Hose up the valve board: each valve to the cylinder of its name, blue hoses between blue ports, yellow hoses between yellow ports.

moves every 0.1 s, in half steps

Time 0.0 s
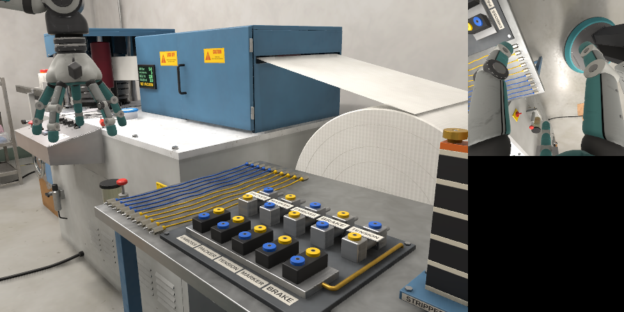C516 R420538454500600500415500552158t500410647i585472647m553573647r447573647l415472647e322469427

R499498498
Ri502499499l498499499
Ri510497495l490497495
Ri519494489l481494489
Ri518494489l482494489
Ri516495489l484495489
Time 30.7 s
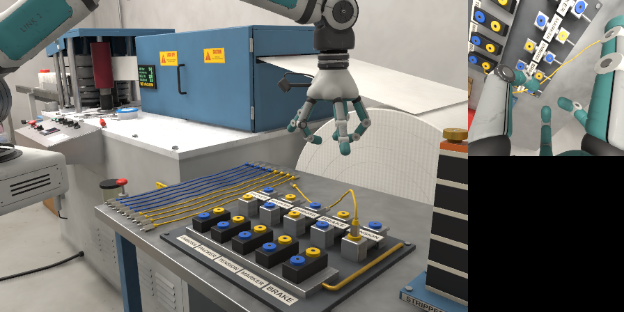C516 R549550449500600500598500521039t500472632i612463629m516522632r484522632l389464631e451463433

R490502574500574500500t500501500i500500499m500501500r499500500
R490502574502574499500t500499501
R490500574502574499500i501499499m501502501r499502501
R490500574500574500500
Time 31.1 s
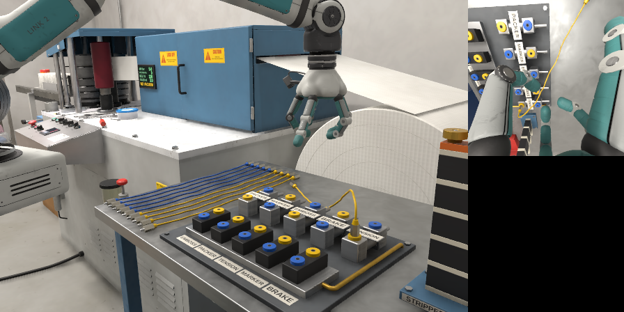C516 R548550466500600500594500465040t500472632i612464629m516523632r483522632l389464631e452465440

R488502576500574500500i500500501
R488502581503574501500i500500501
R488502585505574502500
R489502593509574505500
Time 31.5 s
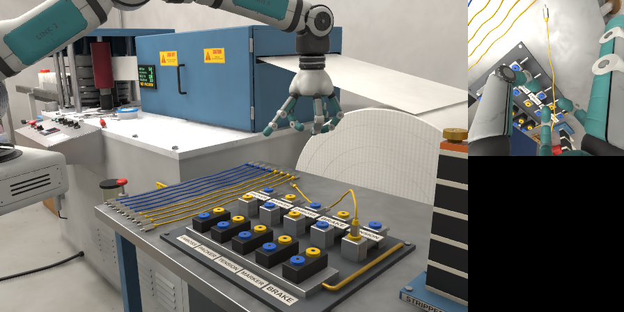C516 R545551485499600501560502420041t500472632i613463629m517523633r483523632l389464631e453470448

R488506602513570505500
R486514608518552506500
R485522610519532505500i502499498
R487546599519516505500
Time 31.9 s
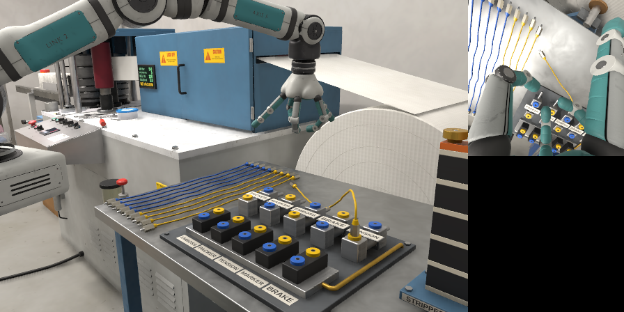C516 R543555509496599513523514404041t500472632i611464631m517523633r483523632l389464631e454478456

R490570580519504503500
R494590544516500502500i501500499
R498600510512500502500
R498594494
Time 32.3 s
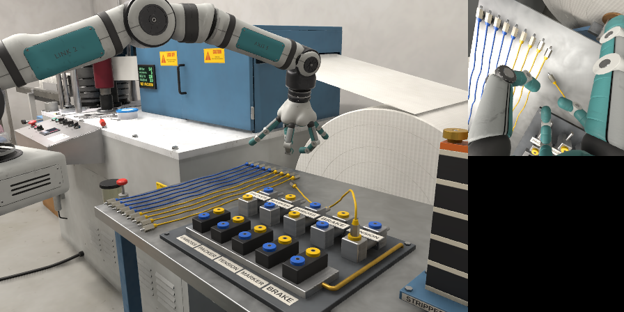C516 R542574521494597524520525405041t500472632i613463629m517523633r483523632l389464631e458488460

R498578496
R499558498
R499540498
R497518499
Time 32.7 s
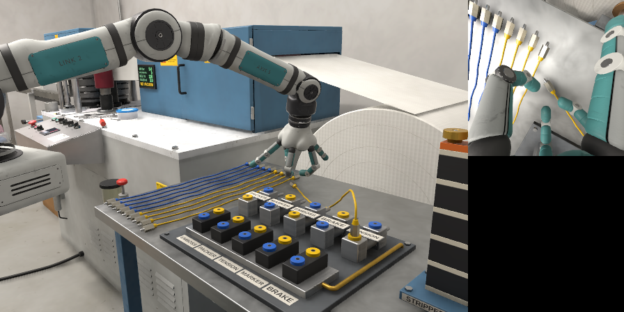C516 R542588520494597525520525405041t500472632i613463629m517523633r483523632l389464631e460494460

hold
R497498499
hold
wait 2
R498496496
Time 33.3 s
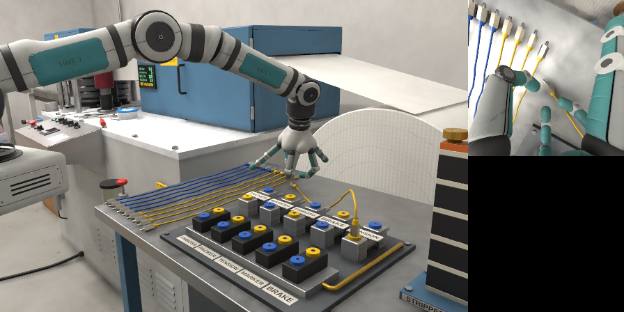C516 R542589520494597525520526405041t500472632i613463629m517523633r483523632l389464631e460494460

hold
hold
hold
R497520499502498499500
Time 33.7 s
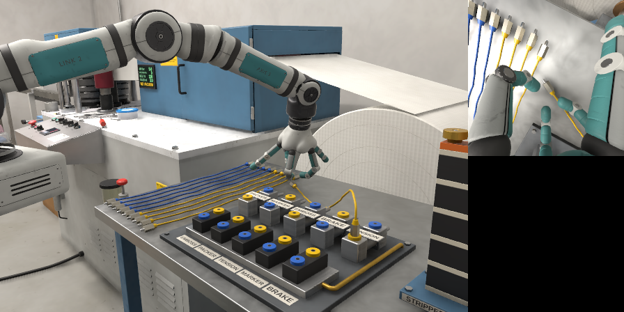C516 R542589520494597525520526406041t500472632i613463629m517523633r483523632l389464631e460494460

R498540501
R498538501
R498522501
R497510499
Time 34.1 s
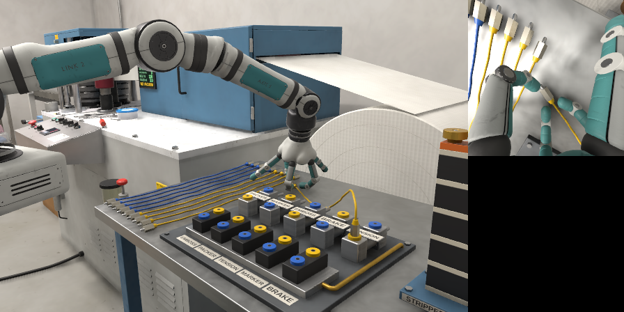C516 R542597520494597525521526406041t500472632i613463629m517523633r483523632l389464631e461499461

R499504498t500502500m499498500r501499500
R499502498t500505500m497496500r503496500
R497502499
R497502499t500504500m497496500r503496500
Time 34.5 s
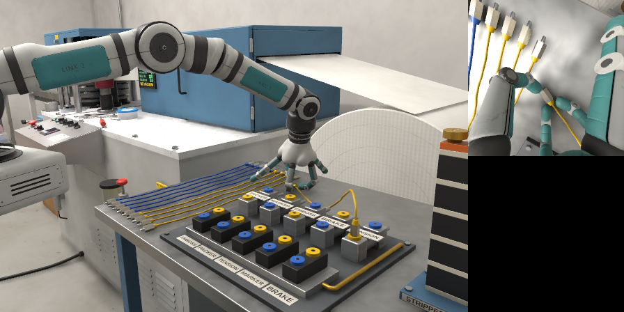C516 R542598520494597526521526406033t500476632i613463629m514520633r485520633l389464631e461500461

Rt500504500m497496500r503496500
Rt500504500m497496500r503496500
Rt500504500m497496500r503496500
R497490499t500504500m497496500r503496500
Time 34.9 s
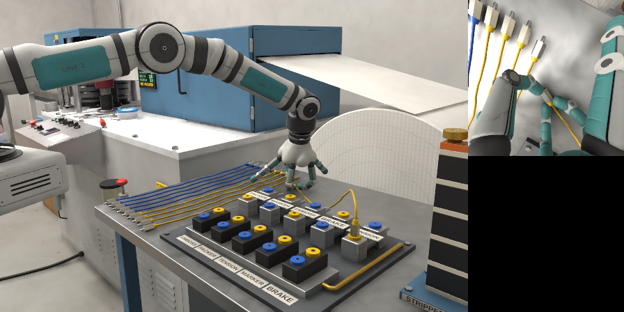C516 R542598520494597526521526406023t500480633i613463629m512516633r488516633l389464631e461500461

R497480499t500499500m500499500r500499500
R497466499t500501498i498501502m499498498r501499498l499500499
R497454499t500503497i495502505m498498497r502498497l502501502
R497454499t500505497i494502505m497497497r503497497l505502505
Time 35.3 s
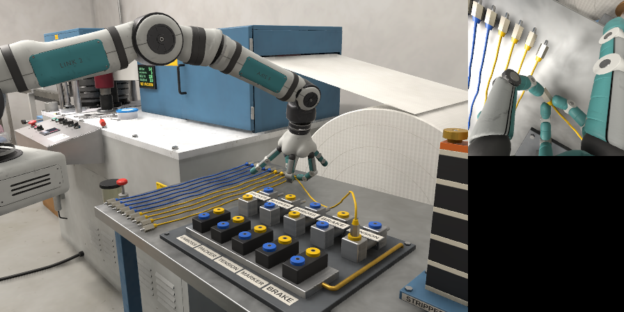C516 R542590520494596526521526406021t500481631i611464631m511514632r488515632l390464632e460496460

R497464499i494502505m497497497l507502506
R497478499i494502505r504496497l507502506
Ri494502505m496497497l506502505
Ri494502505
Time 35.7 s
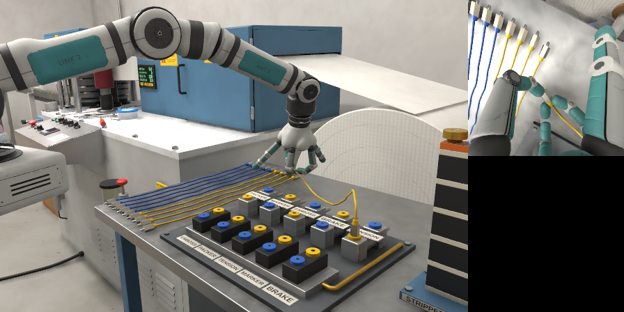C516 R542587520494597526521526406020t500482632i604467637m512514632r488515632l397467638e459493460

Ri494502504l503501502
hold
hold
Ri496501502
Ri495501503
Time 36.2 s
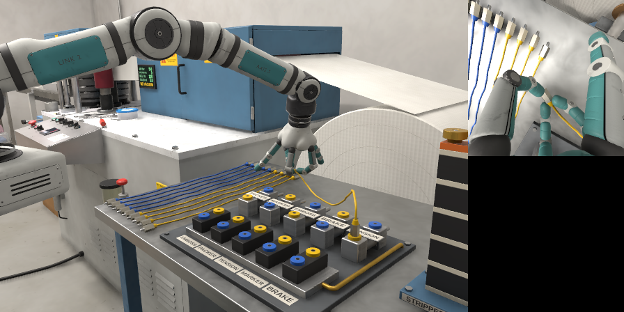C516 R542587520494597526521526406020t500482632i598468641m512514632r488515632l403469642e459493460

R498488494499496498500
R495464487497488497500t500504497i495501502m495497497r505497497
R490436476492476497500i497501501l497499498
R486412467487458495500i498501501
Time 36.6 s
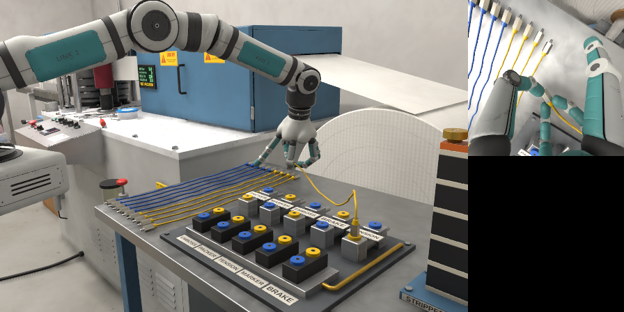C516 R541580517494597522531523408020t500482632i592470644m512514632r488515632l403469642e458488459

R482398458484444492500i497501501
R478396448483434490500
R475402441481430486500
R473414435482428484500
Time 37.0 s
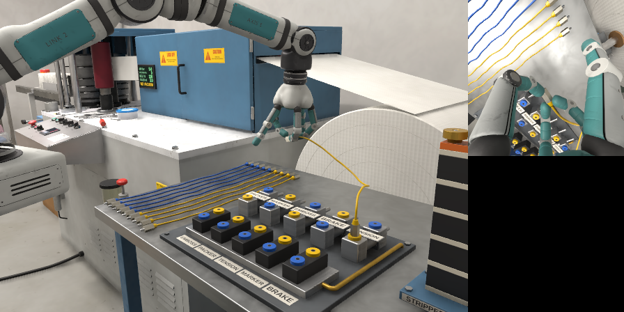C516 R537558506496600507572508431020t500482632i589471645m512514632r488515632l401468641e451473456

R472426432484426483500
R471438425487426479500
R470450422491428478500
R468460418493428479500
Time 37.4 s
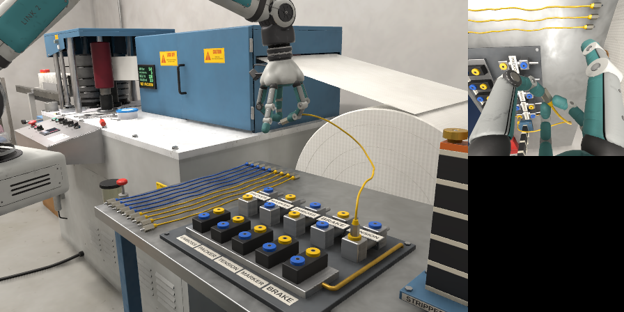C516 R532544490511599499597489480020t500482632i589471645m511514632r488515632l401468641e437453447

R468470418498428479500
R470480422500432480500
R472486423503438481500
R475492430504444483500
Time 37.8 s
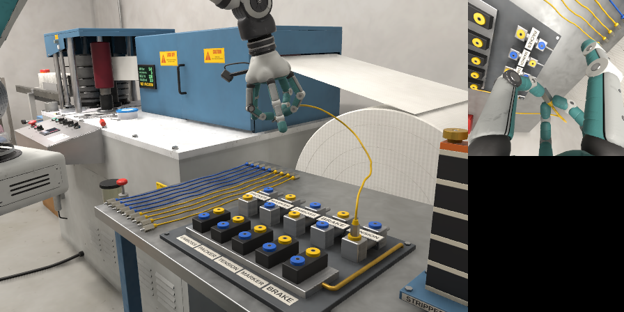C516 R526540472525597509592474531020t500482632i589471645m511514632r488515632l401468641e422440435

R478496436505448485500
R478498438505452487500
R479500439508454488500
R480502441509454490500m494498497r506497497
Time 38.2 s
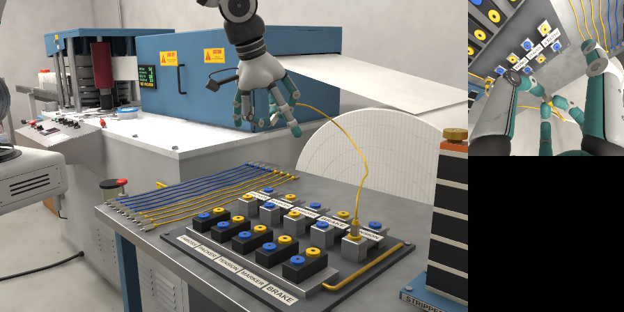C516 R521539459529593524571462560020t500482632i589471645m511514632r488515632l401468641e413436427

R481504439510454492500
R479508435510454492500
R479512433511452491500
R478518431512450493500
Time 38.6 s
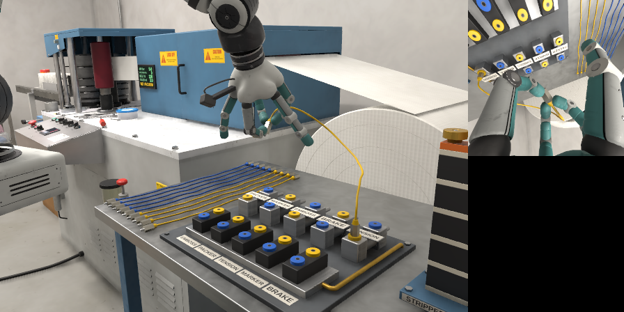C516 R516541445524588541543453577020t500482631i589471645m511515632r488515632l401468641e413435421

R477536425515446494500
R475558419517440495500
R481572434516446496500
R488576462512458497500
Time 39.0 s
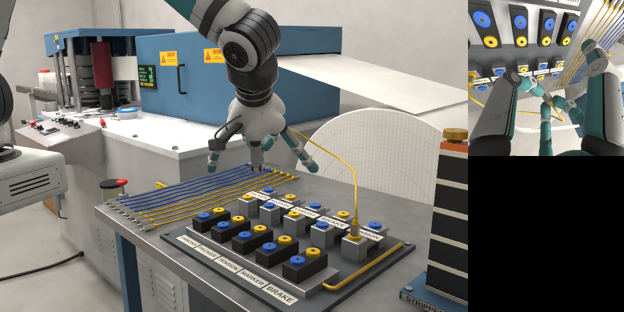C516 R511553429506581558508442581020t500482631i589471645m511515632r488515632l401468641e427442412

R494564485506474500500
R497548497503486501500
R498526501
R498508501
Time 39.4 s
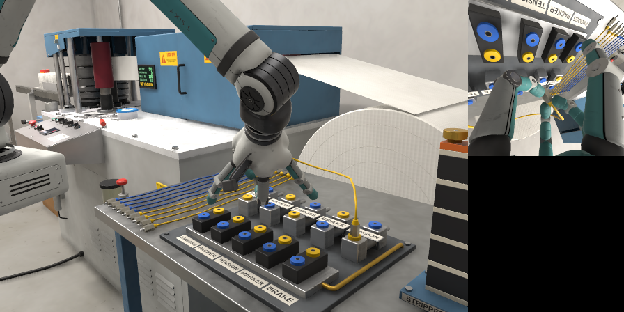C516 R511564428498579561497439579020t500482631i589471645m511515632r488515632l401468641e436449408

R498500501499500498500
hold
Rr507497496
hold
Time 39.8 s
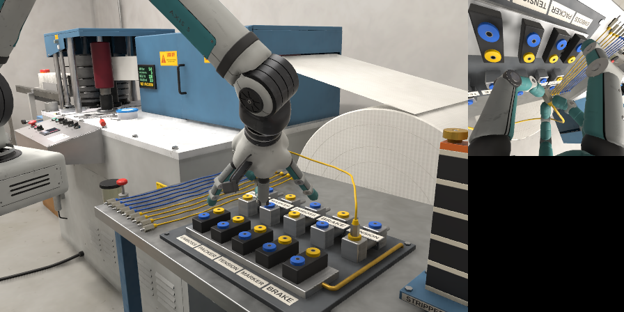C516 R511564428498579561496439579020t500482631i589471645m511515632r489515632l401468641e436449408

hold
hold
hold
hold
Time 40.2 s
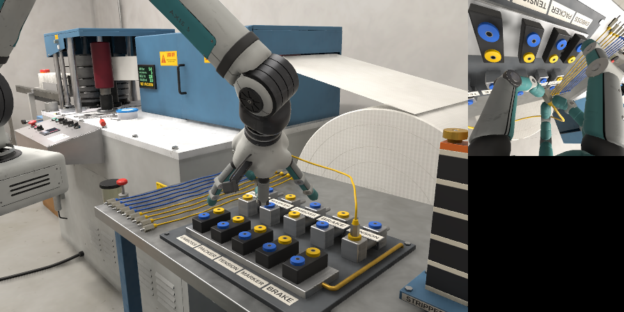C516 R511564428498579561497439579020t500482631i589471645m511515632r489515632l401468641e436449408

hold
hold
hold
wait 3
R497516499503500501500
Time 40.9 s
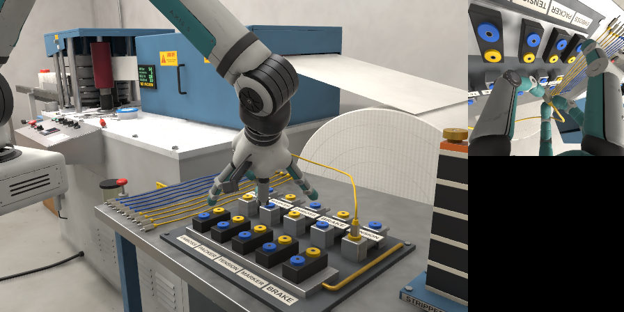C516 R511565428498579561497439579020t500482631i589471645m511515632r489515632l401468641e436449408

R499536498505500502500
R500552500504500500500
R500558500t500503499m494498497r507497496
R498548501
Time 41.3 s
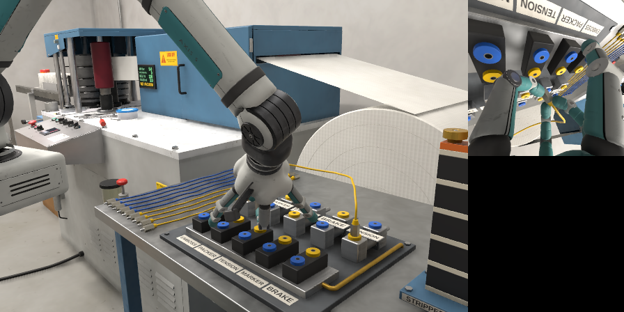C516 R511576427497577563497437577020t500482632i589471645m511515632r489515632l401468641e443454406

R497534499
R497522499t500503498
R497514499
R499508498
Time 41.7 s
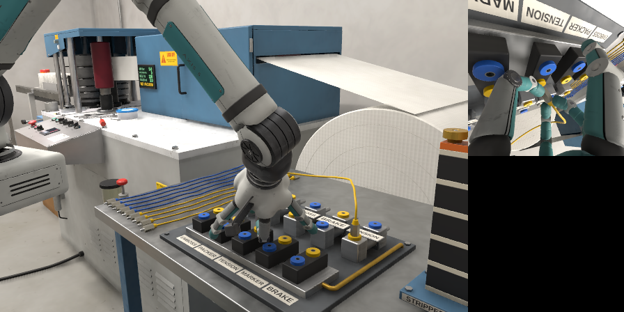C516 R511581427498577563497437577020t500483632i589471645m511515633r489515633l401468641e446457405

R498504496r507498496
R498504496
R497504497
R497504497
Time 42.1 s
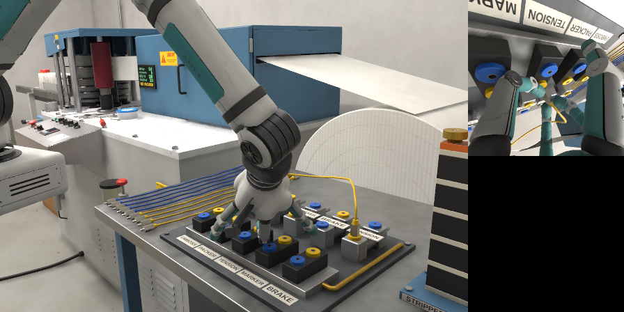C516 R511582427498578563497437578021t500484631i589471645m512516633r489517633l401468641e446458405

R498506496t500501499
R498506494
hold
R497504493
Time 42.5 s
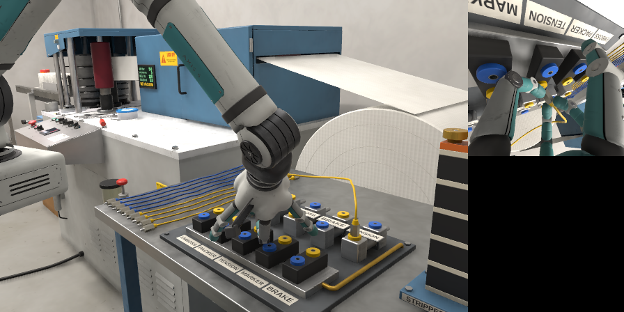C516 R511582427498578563497437578022t500485631i589471645m512517633r489518633l401468641e446458405

R498504490
R499502492500500500500t500499500
R500500494496500500500t500501499m496493496r502492496
R498500494492500501500r502492496
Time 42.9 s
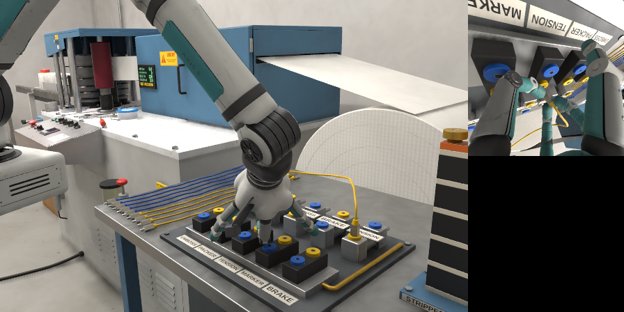C516 R511581425498579561497439579022t500485630i589471645m512518634r489518633l401468641e445457405

R498500496494500500500
hold
hold
R500498500500500500500
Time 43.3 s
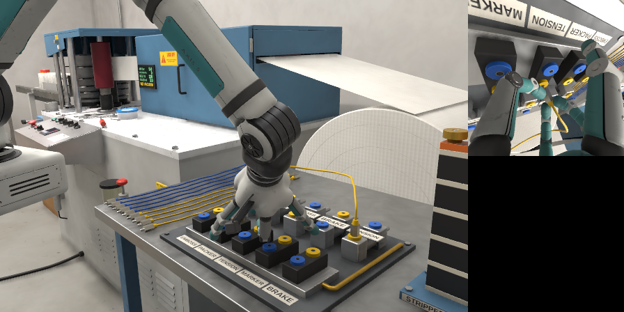C516 R511581425498580560497440580020t500486630i589471645m512516633r488516633l401468641e445457405

hold
hold
R497502499
hold
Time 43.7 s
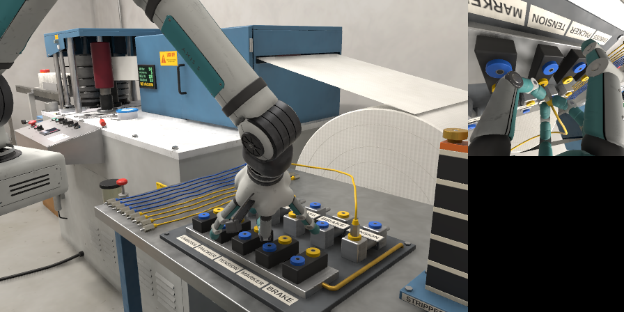C516 R511580425498580560497440580018t500486630i589471645m511514632r488514632l401468641e445456405

hold
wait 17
R497506497496500500500t500501499i501500500m496496497r504497497
R494510496491500499500t500503497m494494495r506495495
R495508498483500501500r506494495
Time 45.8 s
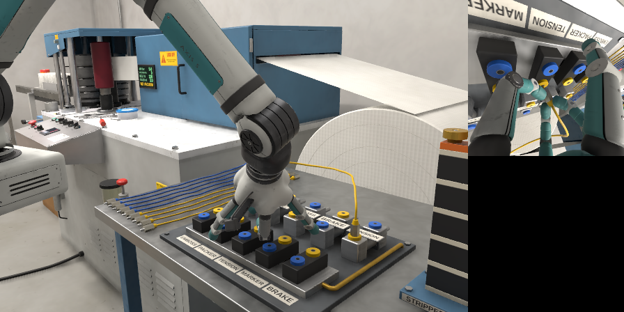C516 R511581425498582557497443582018t500487628i590471645m511516632r488516632l401468641e444456406

R497504499474500500500
R499502503462500498500t500501500i499500500
R498500505454500500500
R497498503459500500500
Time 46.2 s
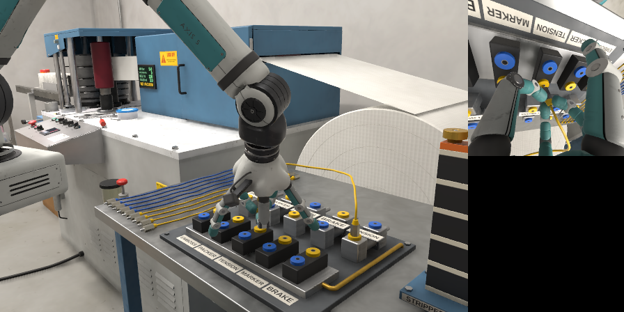C516 R511580425499595531496469595013t500489627i589471645m511513630r489513630l401468641e440450414

R497498499467500499500
R498500496470500500500t500498501i501500500m497498499r503498499
R497500499471500499500t500496502i504499498m500502502r500502502l497499498
R498500501473500498500t500499501i507498497m500501502r500502503l496498497
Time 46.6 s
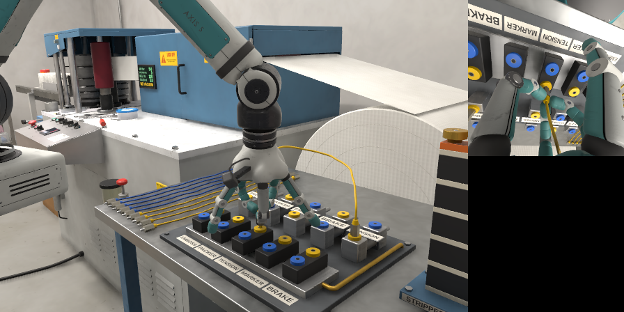C516 R511579424500599510496490599011t500486629i591470644m508510629r491510628l400468640e437448419

R499500503478500498500t500500501i507498496m499500502r501500502l495498496
R499502503487500499500t500502500m499499501
Rm498499500r502499500
Rt500502499i501500500m498498500r502499500l498500499
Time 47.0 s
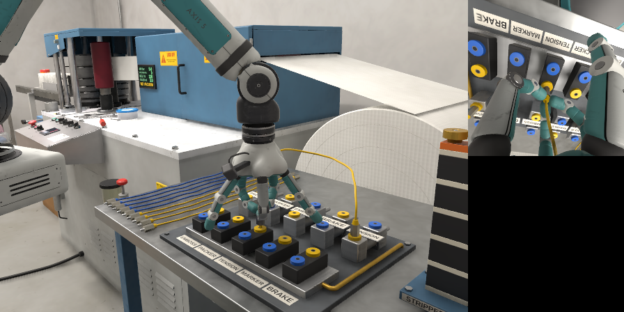C516 R511579424501600502496498600009t500488629i597469641m508509629r492510629l399467639e436447422

Rt500503499i499500501m497498500r503498500
Ri498501502m497498499r503498499l499500499
Rt500504498i496501502m496497499r503497499
R497504499t500505497m496497498r504497498l502500501
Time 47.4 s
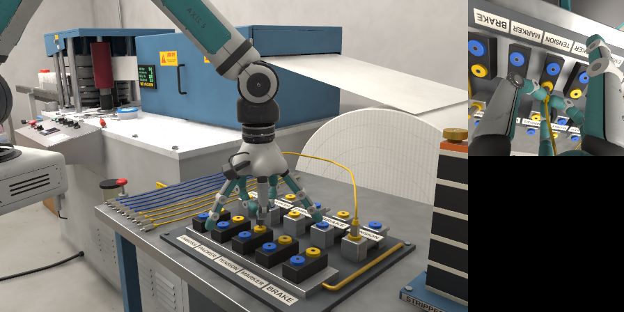C516 R511579424501600502496498600008t500488630i594469643m508509630r492509630l398467638e436447422

Ri497501501m495496497r504496497l504501503
Rt500506496i497501502l506502504
Ri497501502l505502503
Rl501500501
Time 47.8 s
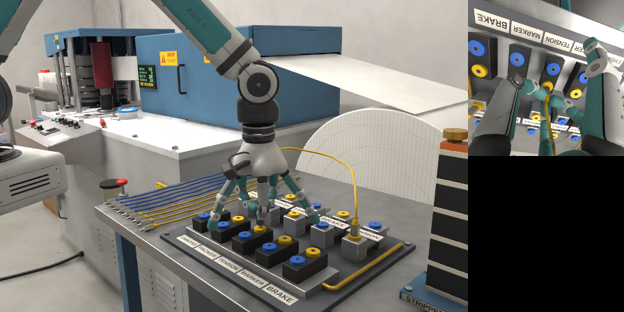C516 R511579424501600502496498600008t500488630i591470644m508509630r492509630l404469642e436447422

R496504500498500501500t500508494i499500500m494494495r505494495l501500500
R494504502496500502500i502499498r506494495
R495506504496500502500t500509493i504499498m493493495r506493495l499500499
R496508502i504499498m493493494r506493494l500500499
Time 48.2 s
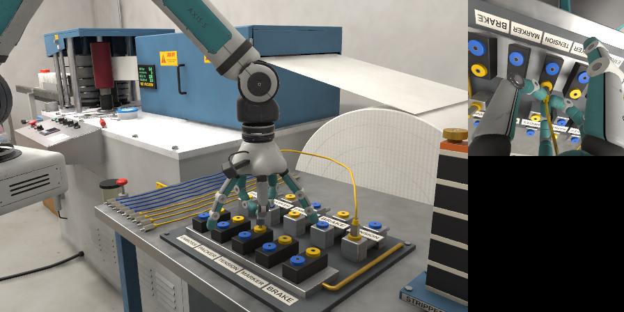C516 R511579425500600500496500600008t500488630i593470643m508509630r492509630l403468641e436447423

R496512500t500510492r507492494l501501500
R496518500m493492493r507492493
R496522500
R495524498t500512490r508492493l502500501
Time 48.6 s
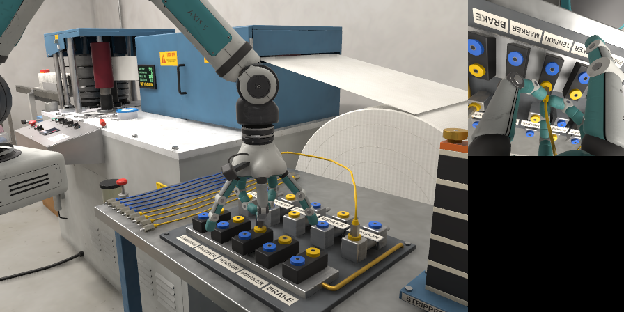C516 R511580425501600500496500600008t500487631i594469643m508508629r491509629l405469642e437448423

R495526498
R493530499i499500501m492492494
R493530499i498501501m492492494r508491494l502501501
Rt500513489i497501501r508490493l502501501
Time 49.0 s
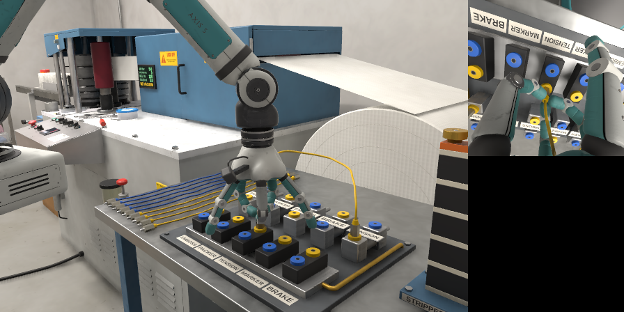C516 R511581425501600500496500600008t500487630i592470644m508508628r492509628l407470643e437448423

Rt500514489m491491493r509490493l503501502
hold
Rt500515488i499500501m491490492r509490492l502501501
hold
hold
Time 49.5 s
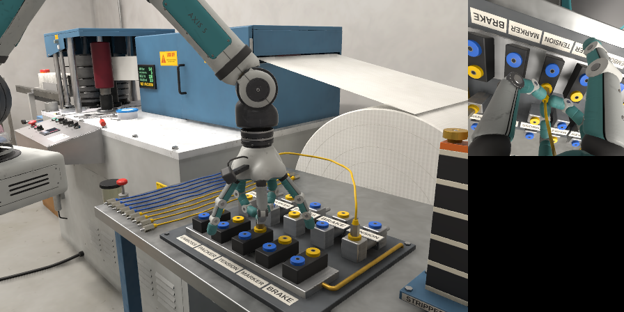C516 R511581425501600500496500600008t500487630i591470645m508508628r492509628l410471644e437448423

Ri498501501l501500501
R496518500
R497508499500500500500
R497500499
R497498499
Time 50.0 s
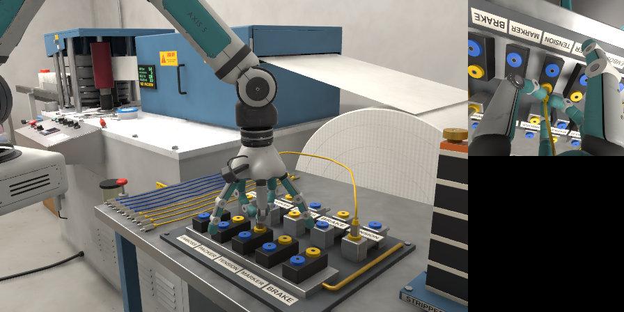C516 R511581425501600500496500600008t500488632i589471645m508508630r492509630l411471645e437448423

R497498499t500508493m495494495r505494495
Rt500501499m499499499r501499499
Rt500499499m500500499r500500499
Rm501501499r499501499
Rt500498499
Rt500498500m501502500r499502500
Rt500495500m503504500r497504500
Rt500491501i512496494m505509502r495508502l488496493
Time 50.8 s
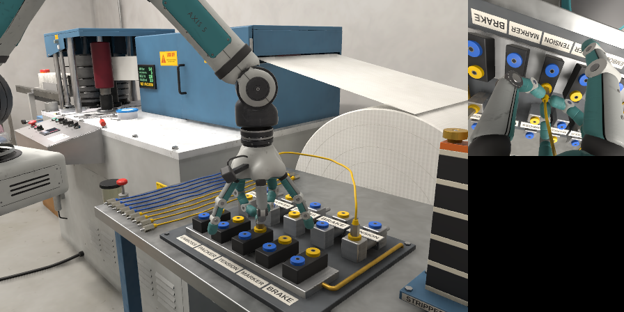C516 R511581425501600500496500600015t500484631i589471645m510510629r490512629l411471645e436448423

Rt500488502i515495491m507512503r493511503l484495490
Rt500487501i514495491m508513503r492513503l483495489
Rt500488503i509497493m507511504r493511505l488496491
Ri510497492m505508503r495507503l491497492
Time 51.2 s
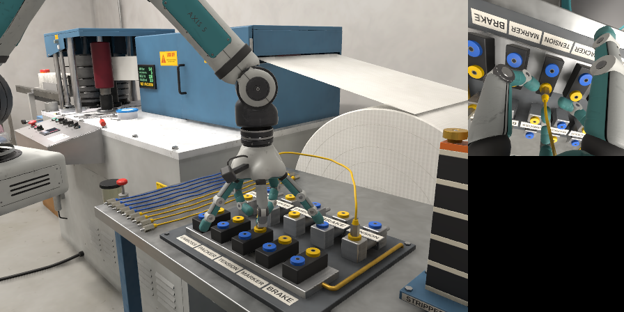C516 R511581425501600500496500600046t500469633i605466636m518524633r482525634l393465634e436448423

Ri508497493l494498495
Rl496499496
R498498501i503499497m501501501
R498496501
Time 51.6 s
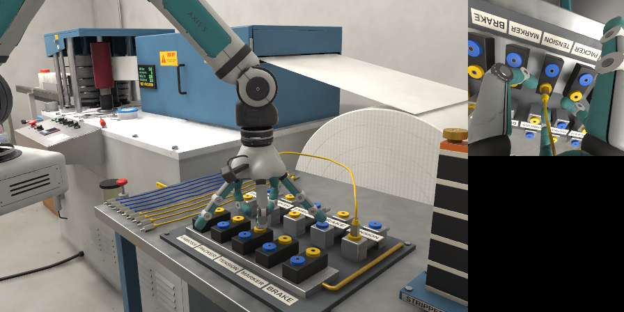C516 R511581425501600500496500600051t500466635i612463630m520527635r480527635l390464632e436448423

Rl497499497
R499494498l496499496
R499492498l496499496
R498488501l496499496
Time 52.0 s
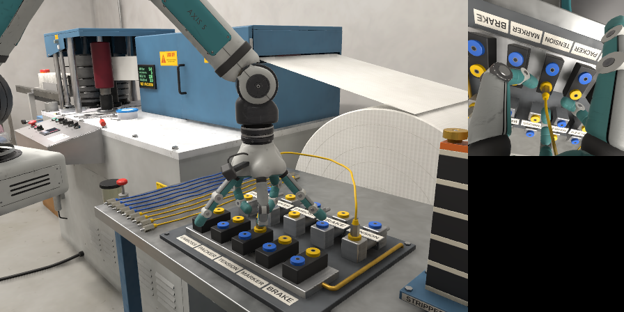C516 R511579425501600500496500600052t500466635i613463629m520527635r480527635l390465632e436447423

R498484501
R498480501l496498496
R497476499501500502500
R499476498
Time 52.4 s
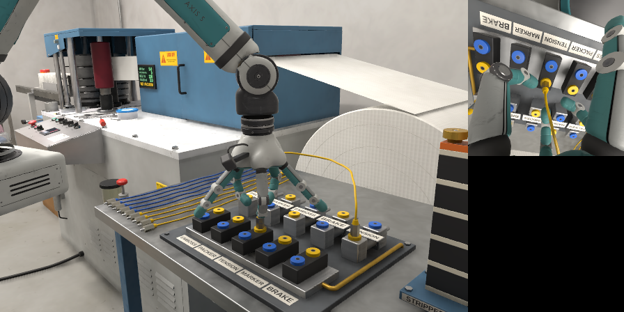C516 R511575425500600500496500600052t500466635i613463629m520527635r480527635l388464630e434446423

R500478500
R498476501l499500499
R497470499
R497464499
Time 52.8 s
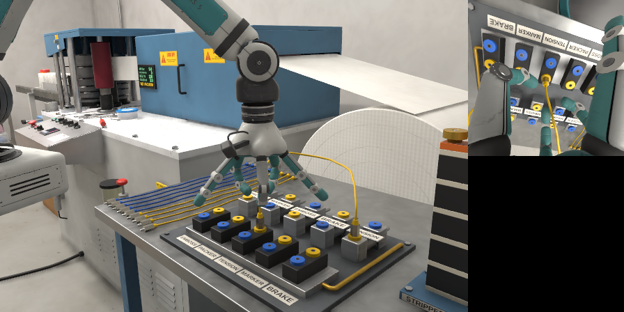C516 R511569425500600500496500600052t500466635i613463629m520527635r480527635l389464630e431444423

R498456501
R498442501
R485432506498504501500
R459430521496512500500
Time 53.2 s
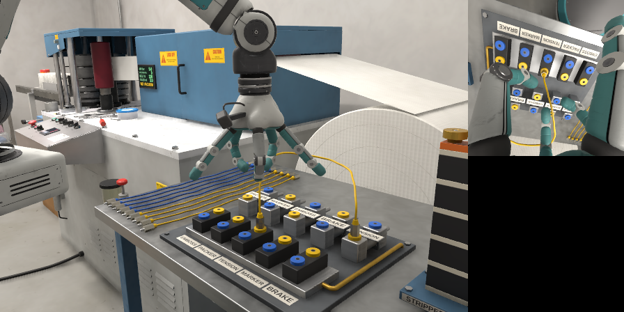C516 R509556426500600499499501600052t500466635i613463629m520527635r480527635l389464631e424440423

R431442537494522500500t500503498m498498498r502498498
R409466551492530501500t500505498m497496498r503496498
R398486558490536502500m497496498r503496498
R396498558488538503500t500501500m499499500r501499500
